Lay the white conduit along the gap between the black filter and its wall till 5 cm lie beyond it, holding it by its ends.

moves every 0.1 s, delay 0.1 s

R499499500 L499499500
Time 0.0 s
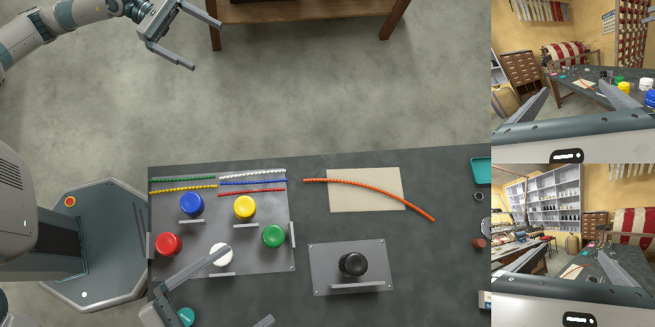C573 R500667250583507556554519418128e437735170 L473713396587507451451503413128e337744435

B500502497
B500509490
B499517480
B499526470
R497498502 B500534460
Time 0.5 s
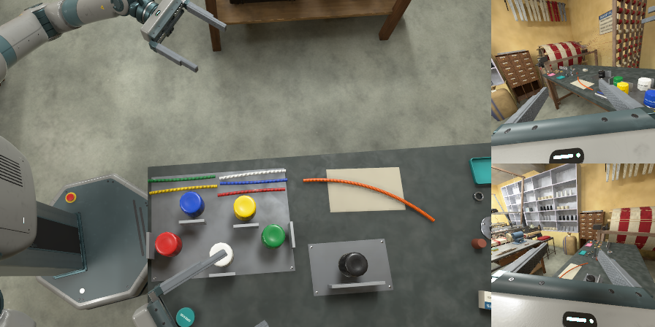C573 R496667247586507551549519415128e428734171 L477713394584507446446503416128e344744442

B500542451
B500548443
B501554437
B501558431
B501562426
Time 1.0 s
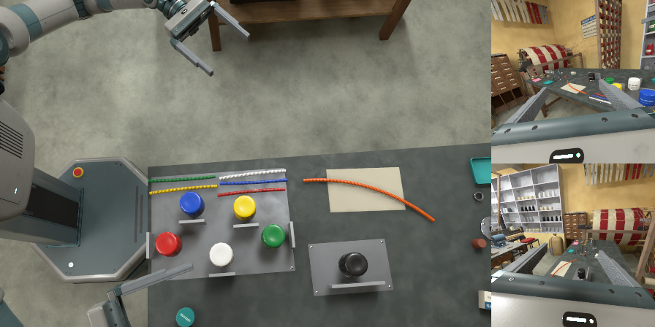C573 R477667239595507530529519406128e394735180 L491713387570507429429503430128e372744463

B502565423
B502567422
B502567421
B502566421
B501564423
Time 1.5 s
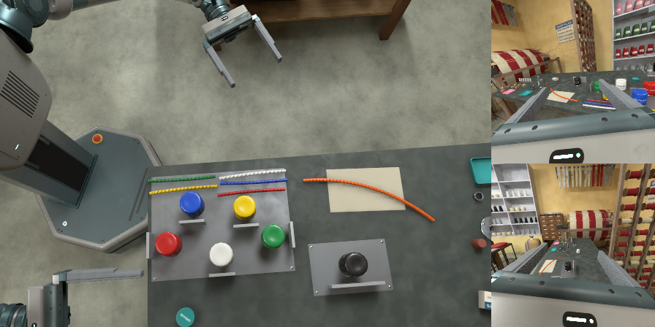C573 R450667236600507501499519402128e354735204 L508713373546507411411503454128e416744480

B501561427
B501557432
B501552438
B500546445
B500540453
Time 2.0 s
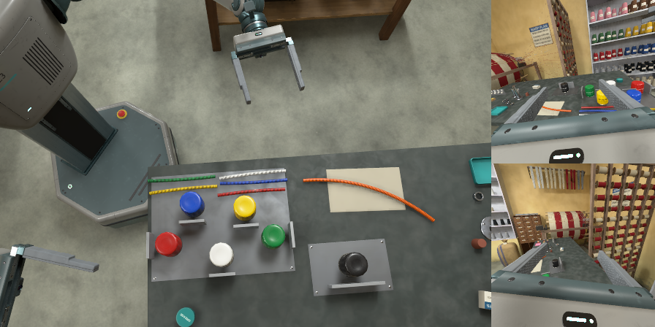C573 R428667239597507476475519405128e326735232 L518713358522507403403503478128e456744484

B500532462
B499524471
B499516481
L497498499 B500507492
B501504497
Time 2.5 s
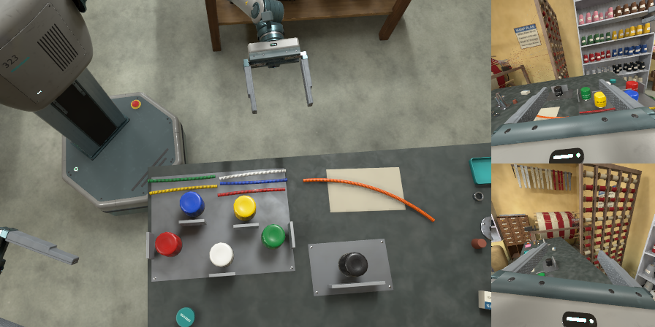C573 R420666242594507467466519408128e318735245 L521713352513507401401503487128e471744483

B501507495
B503514490
B505520486
B506527482
B507533478
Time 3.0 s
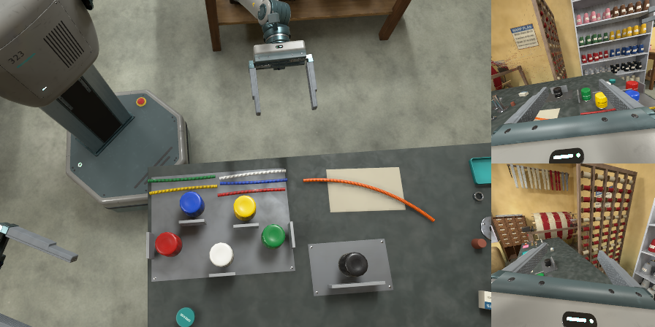C573 R420667244593507463462519409128e318735252 L525713350509507401400503492128e482744484

B508538473
B510542469
B512547466
B513552463
B513557460
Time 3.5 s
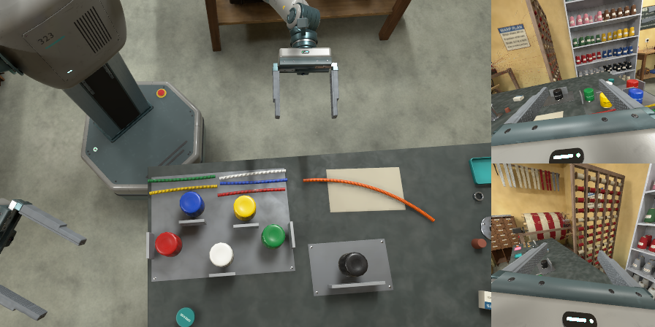C573 R421667253587507452451519415128e321735273 L538713344497507400400503504128e511744483

B514560458
B516563456
R500499501 B517566454
B517568452
B517568451
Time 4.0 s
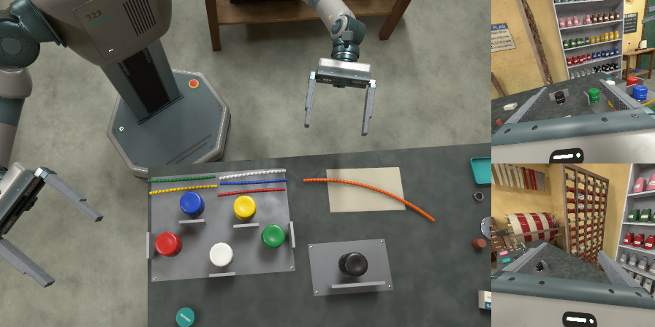C573 R425667265578507438437519424128e330735301 L556713335479507402402503521128e553744476

B518569450
B518570450
B518570450
B517569451
B517568452
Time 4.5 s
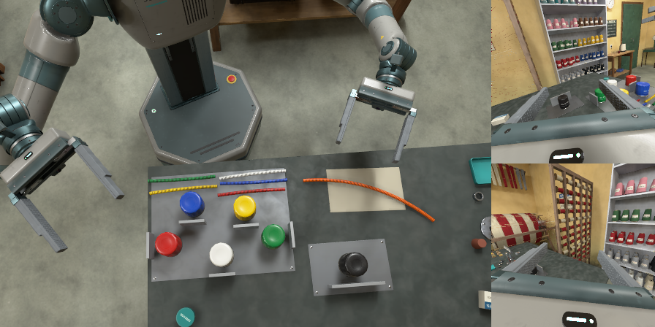C573 R431667276564507424424519438128e345735330 L573713320461507408408503539128e597744459

B516566454
B516563455
B515560457
B514556460
B513552463
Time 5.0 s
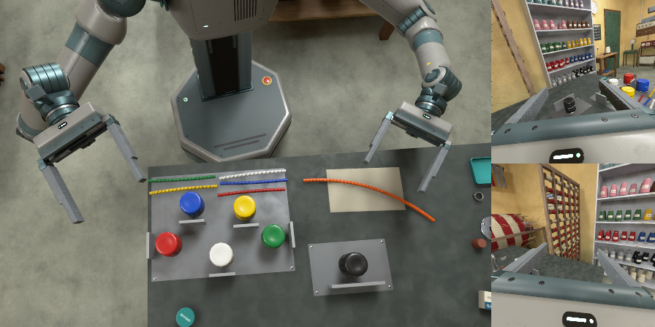C573 R439667286551507414415519451128e362735353 L586713305446507416416503554128e633744438

B512548466
B510544469
B508538473
B507533477
B506527481
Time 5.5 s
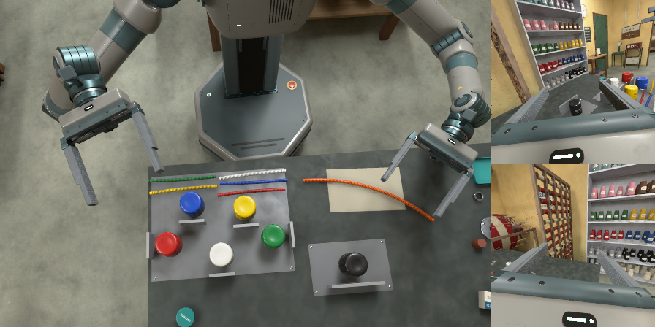C573 R445666291541507409410519461128e376735367 L593713294437507423423503563128e654744421

B505521485
B503514490
B502508494
hold
hold
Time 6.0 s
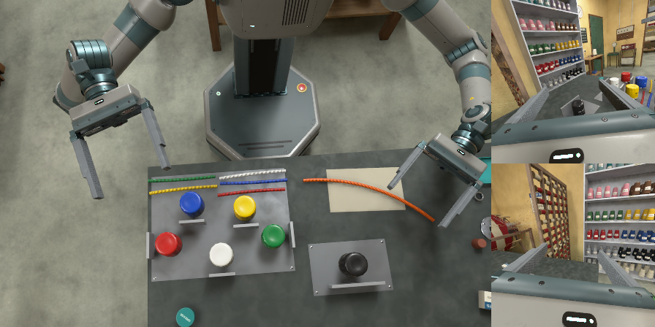C573 R446667293537507408408519464128e381735371 L595713290434507425425503566128e661744414

hold
hold
hold
R503503502501497503500 L495501503501501498500
R505508504502494505494 L489504506502502496493
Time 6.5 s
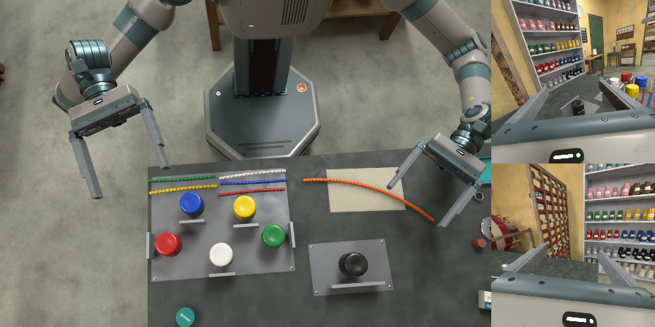C573 R446667293538508408409518464128e380734371 L594713290434508425425503566128e661744414

R508513506503490509500 L481507510503504492500
R510518508504487512496 L476509513504505490494
R512521509504485514500 L471511515505506488500
R513523509505484515496 L468513517506507487494
R514524510505483515500 L466514518506507486500
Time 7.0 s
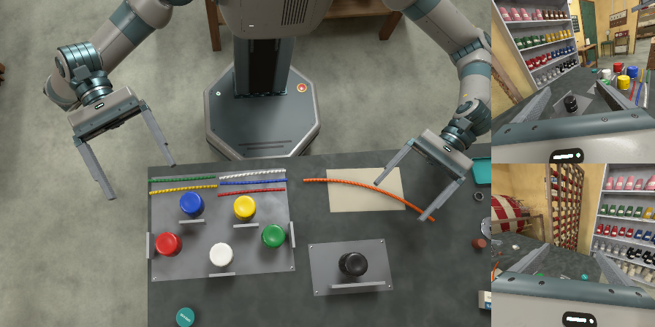C573 R451675295552521417415505448114e374730377 L583718295431522431431510572109e663739411

R514525510505483515496 L466515519506507485494
R514525511505483515500 L465515520506507485500
R513525511505483516495 L465515519506508485494
R513525512505483516500 L466514519507508485500
R513526512506483516495 L466514519507508485494
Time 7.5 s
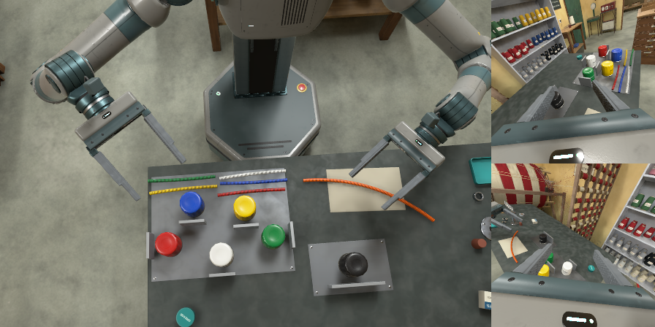C573 R457686299564540434432491428105e369723378 L568725303432544441442517580097e662735399

R513528512506483516500 L466514520506508485500
R513528513505483516495 L467515519506507485494
R513529513505483516500 L467514520506507485500
R513530514505484516494 L467514519507507485494
R514531514505484516500 L467514519507508485500
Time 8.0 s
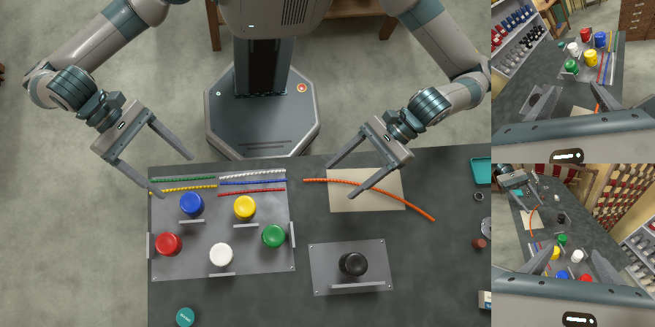C573 R462699304566561455455483412089e370717372 L553731311438563453455520587079e655734382

R514533515505484516494 L467514519507508485494
R515535515505484516500 L468513520506508485500
R515537516505484517491 L468513520506508485494
R517541518504484517500 L468514520506507485500
R519546520504484517491 L468516520507507485494
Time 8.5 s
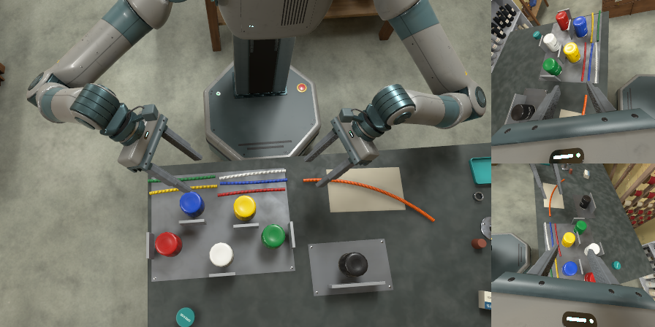C573 R469716311557579475482482403074e376717363 L539738318450580467470520593067e640731362

R521552522503485517500 L469518520507507485500
R522557523503486517493e526521482 L469521519507508486495e458491465
R521560521502488515500e521518488 L471527518506507486500e464489471
R519562519502490514497e515515493 L475532516505506488500e472486477
R514560516501492511500e509515500 L482533512504504491500e483494487
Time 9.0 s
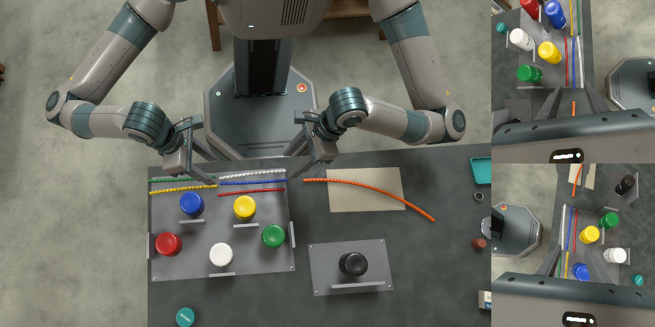C573 R477741319540591489506485401055e385724356 L525749326466592480484515598056e623727347

R510555512501494507500 L490531508502503495500
R506543507 L496526505
R503532504500499502500 L499519503
R501518502 L500511501
hold
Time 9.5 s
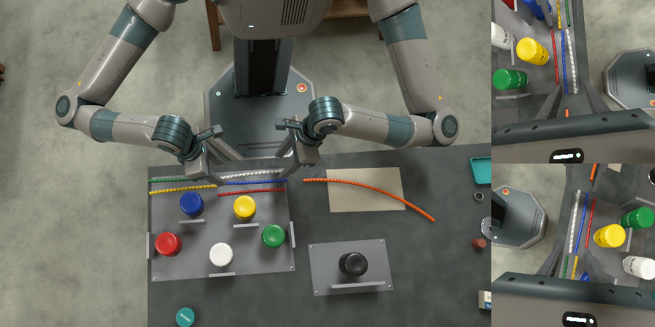C573 R480759322534594491513486402055e386730360 L522760328469594483487514598056e621729347

hold
L501499501
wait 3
R501498501
L501498502
hold
R501498501
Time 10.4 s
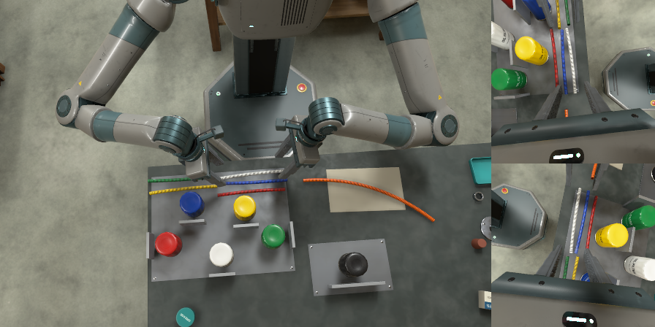C573 R480760322534594491512486402055e386731360 L523760328469594483487514598056e621729347

hold
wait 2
R502500503500500500494 L501503501500501500485
R502501505500500499486 L503508501500502500465
R503501508 L504512501500503500500
R503502508 L505514500500504500496
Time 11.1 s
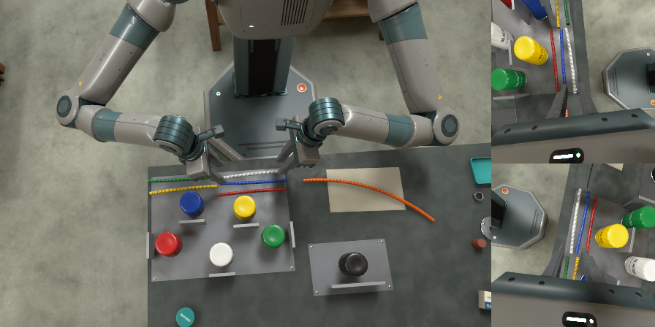C573 R480760323534593491512486402041e386731360 L523761328469594483489514598021e622730349

R503505507 L503515500
R502509505 L503515501500502500500
R501512502 L501514501
R500511501 L501512501
R500508501 L500508501
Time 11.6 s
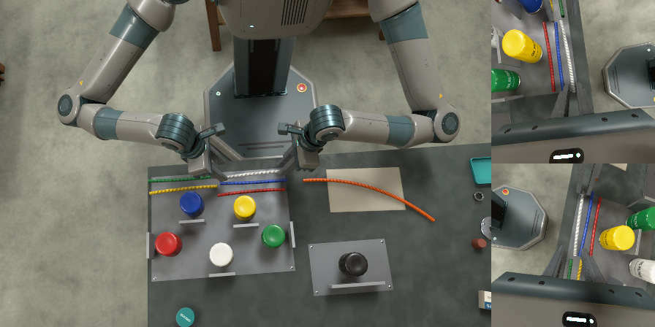C573 R481763325535593491512486402041e386733362 L524768328469594484492514599017e624733352

hold
hold
L501499501500500500483
hold
hold
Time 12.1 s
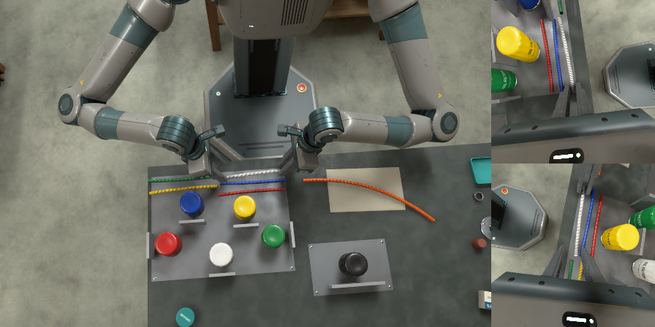C573 R481765325535593491512486402041e386733363 L524770328469594484492514599008e624734352

hold
L500499501500501500500
L500498501500503500500
L500497501500506500500
L501497501500507500500
L501498501500506500500
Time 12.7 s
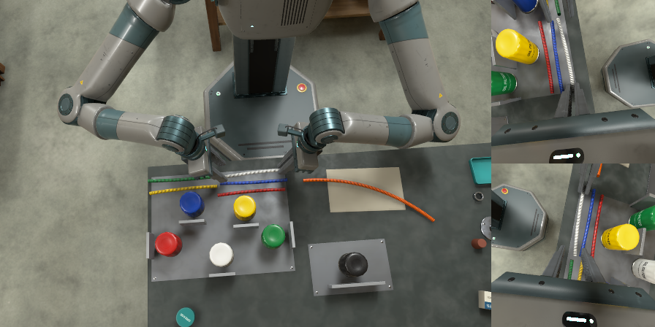C573 R481765325535593491512486402041e386733363 L524769328468594486498514599008e624733352

hold
hold
hold
R501500502500499500486
R501502502500497500476
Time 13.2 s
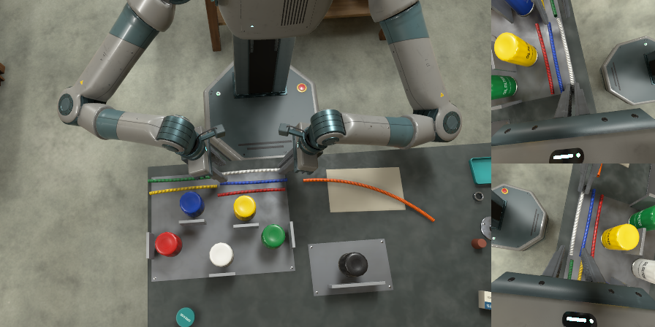C573 R481765325535593491513486402027e386733363 L524769328468594487501514599008e625732352

R501504502500496500500
R501506502
R501509502500498500500
R501510501
R500508501
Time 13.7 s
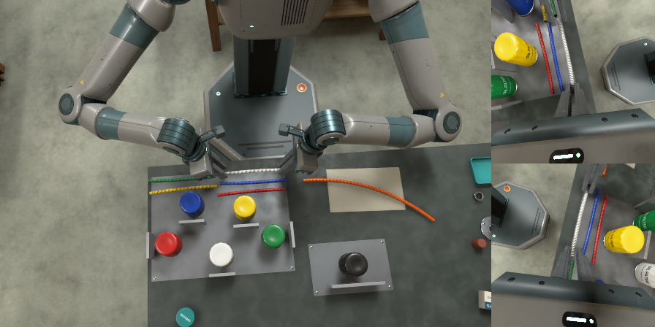C573 R481768325535593493517486402017e386734364 L524769328468594487501514599008e625733352

hold
hold
R501499501499500500483
hold
R501499501500500500500
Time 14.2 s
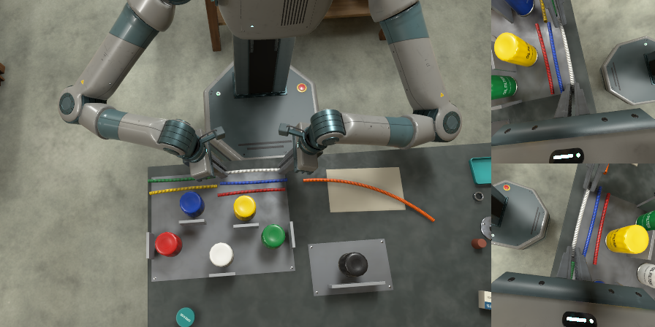C573 R481770326535593492517486402008e385735365 L524769328468594487501514599008e625733352

hold
hold
hold
R500488501500501500500 L500488501499499500500
R500476500500503500500 L501476501
R501460499500504500500 L501461500500497500500
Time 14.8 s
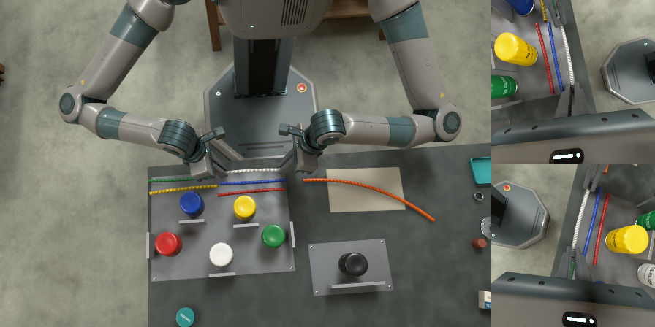C573 R481768325535593493516486402008e385734363 L524767328468594487500514599008e624731350

R503450498500505500500 L503451498500496500500
R510444491500506500500 L510446490500496500500
R518446481499506500500e521468457 L519448481499497500500
R529460469499504500500e530472454 L530461469499497500500
R538475459499503500500 L539477460
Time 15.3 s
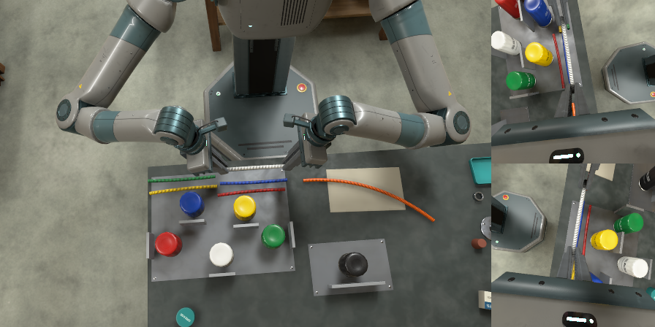C573 R485747321535593489508485401008e392723348 L528747323468594484495515599008e626718345

R543490454499501500500 L544491454499499500500
R545498451498501500500 L546499451498500500500
R545502451497500500500 L545502451
R544504451 L545503451497499500500
R544505451497500500500 L545504451
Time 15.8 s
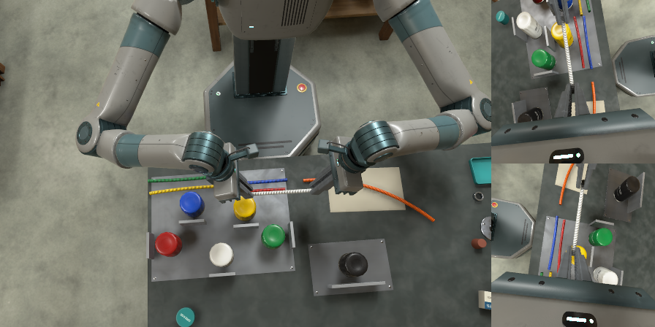C573 R504743300534593488507485401008e413721333 L547744303468593483494516599008e638714350

R544505451497501500500 L545504451497499500500
R544504450496501500500 L545504451
R544504450 L545504451497500499500
R544504450496500499500 L545504451497500499500
R544505451 L545503451
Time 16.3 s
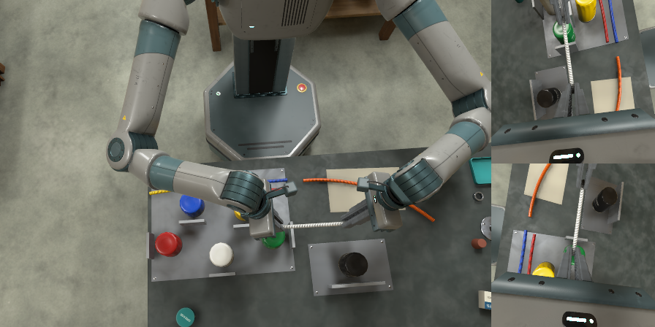C573 R523745279534593486506482402008e434717324 L567746281468593481494518598008e643711353

R544505450 L544503451497499499500
R543505451497500500500 L544504452
R540504454496500500500 L541504455497499499500
R536503459 L537503459
R528503467 L529502468
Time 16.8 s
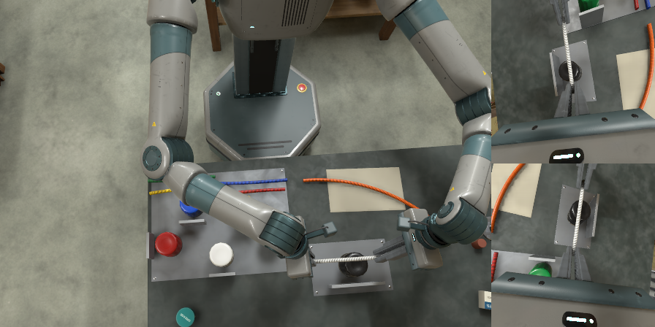C573 R543747258535592484507480402008e457709319 L586748260468592478494521598008e641707350

R519502476 L520500477498500499500
R509502486 L510499487
R503500494
hold
hold
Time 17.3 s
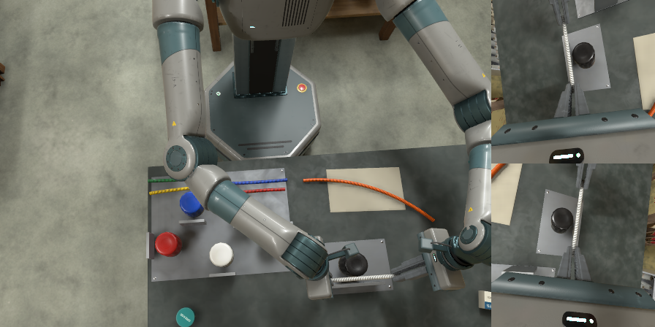C573 R550748249535592482507478403008e465705318 L593749252468592477494522597008e639705348

L500499501
hold
hold
R497499501 L499499501
L498499501
hold
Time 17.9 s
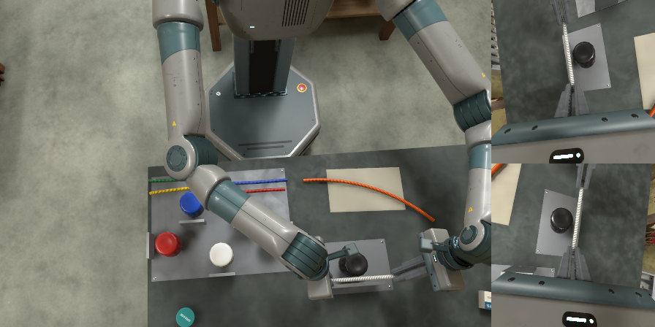C573 R550748249535592482507478403008e465706318 L593749252468592477494522597008e639705348

hold
R498499502
hold
hold
R497506499e504506503 L498505501
R496514498 L498512501
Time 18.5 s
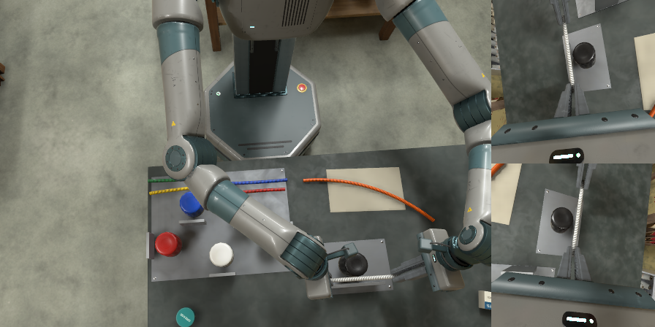C573 R550749249535592482507478403008e465706319 L593749252468592477494522597008e638705348

R496522498 L498521501
R497526499 L499525501
R497528501 L499528501
R498529502 L500528501
R498527501 L500527502
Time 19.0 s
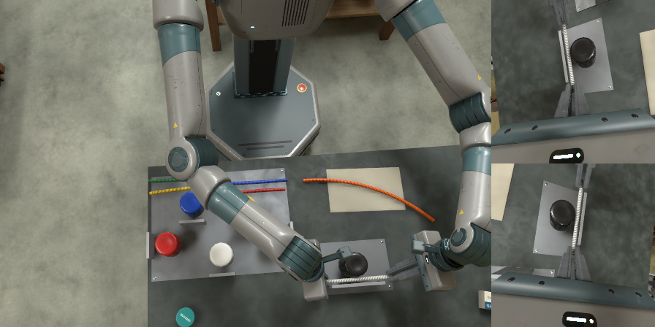C573 R549759248535592482507478403008e465712320 L592759252468592477494522597008e637710349

R498525501 L500523501
R498520501 L500519501
R498515501 L500515501500500499514
R498509501 L500509501
hold
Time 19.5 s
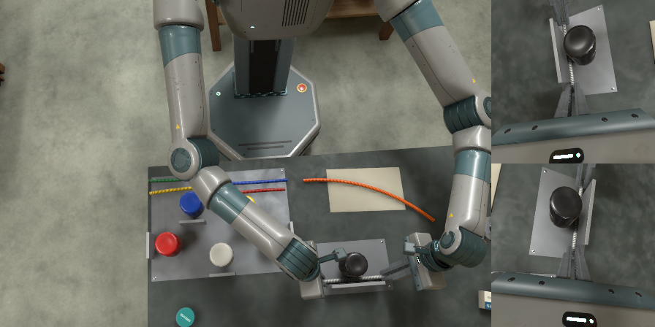C573 R549769248535592482507478403008e466716322 L593768252469592477494522597022e637714349

R499500502499500500500
L499498502
R496499501 L500491502
R492499501 L501483501
R489499501 L502471501
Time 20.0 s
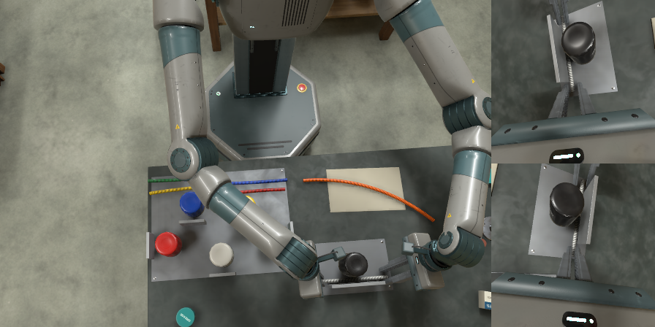C573 R548769248535592481507477403008e465717322 L593768252469592477494522597022e637713349

R488500501 L502464501
R488500500 L503461501
R488500500 L503464502
R490499500 L502470501
R492499501 L501477501
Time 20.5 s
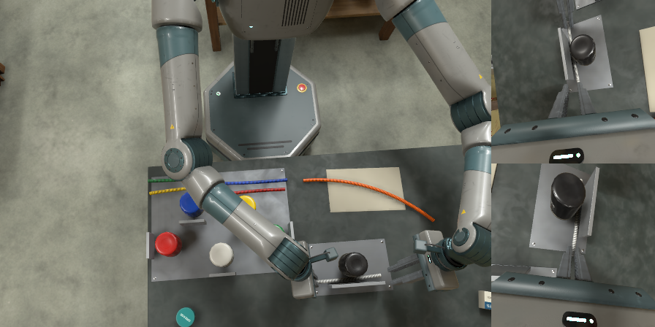C573 R544769248535592481507477403008e460717322 L594753252469592477494522597022e639706348

R494499501 L500486501
hold
hold
hold
R499499501500500500514
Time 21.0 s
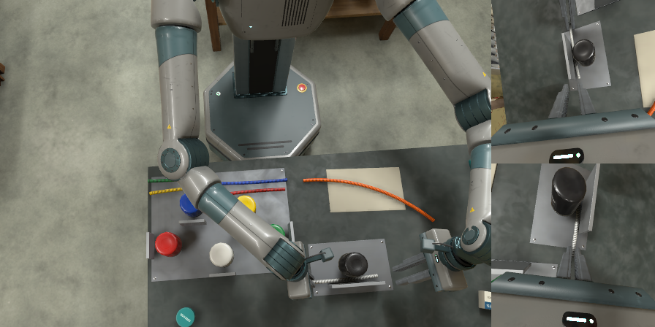C573 R542769248535592481507477403008e459718322 L595749252469592477494522597022e639704348

hold
hold
hold
R499497501 L500498501
R499490501 L500495501
R498481501500500500503 L501491501500500500504
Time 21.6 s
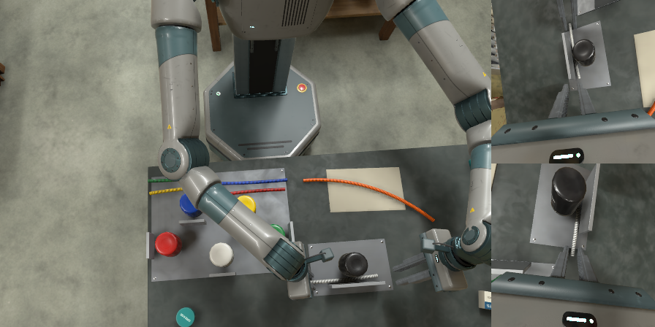C573 R542769248535592481507478403022e459717322 L595749252469592477494522597022e639704348

R498469501 L502486502
R497459501500500500505e501483495 L503482502500500500508
R496450503 L505479504
R493446506500500500513 L507477507499499499512
R489446513499500501500 L510475514499499498500e509495506
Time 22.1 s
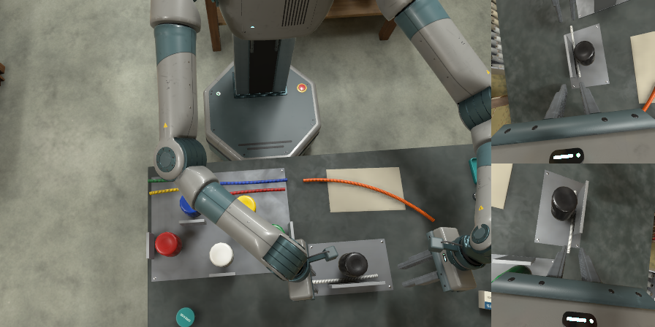C573 R541752248534592481506477403042e458710319 L597742253469592477494523597044e641701348

R486451520499500503512 L512475522499499498511e515496511
R483458525499500504500 L514478527499499497500
R484466525499500504506 L514481528500499497505
R485476522 L512486523500499497500
R489484517500500502500 L508489517
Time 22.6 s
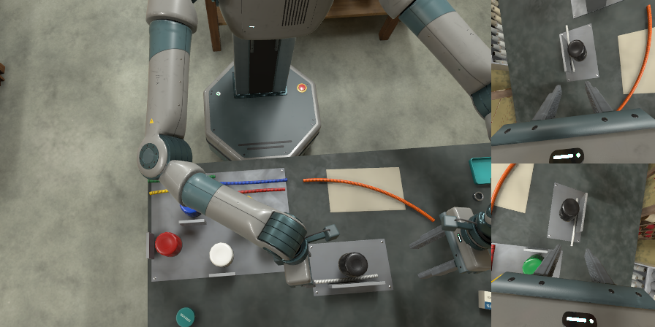C573 R535734258530593479507475403060e450703318 L603733263473593475493524597060e649699355

R493490510 L504493510
hold
R499498502
hold
hold
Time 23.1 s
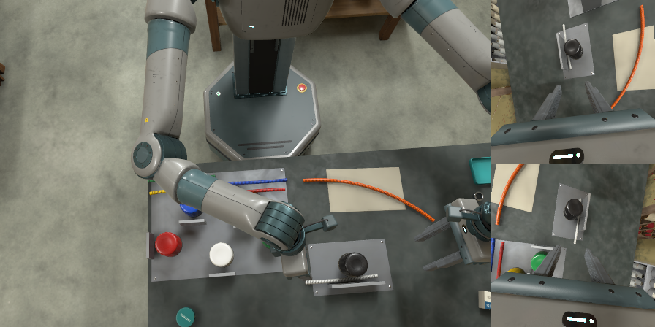C573 R533732260529593479508476403060e448702318 L604732265474593475493524597060e651698356

hold
hold
L498499501
hold
hold
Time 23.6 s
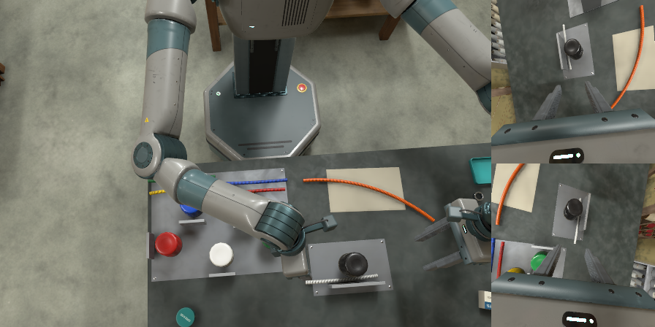C573 R533732260529593479508476403060e448702318 L604732265474593475493524597060e651698356

hold
hold
hold
hold
hold
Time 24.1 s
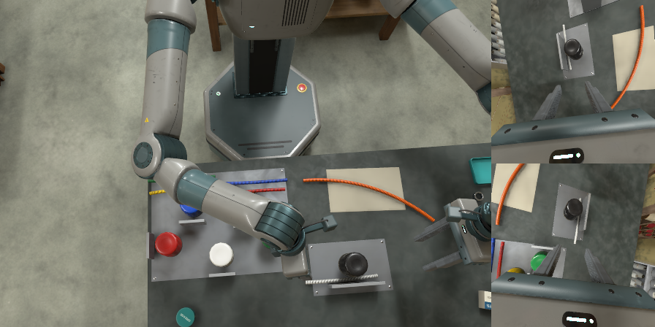C573 R533732260529593479508476403060e448702318 L604732265474593475493524597060e651698356

done
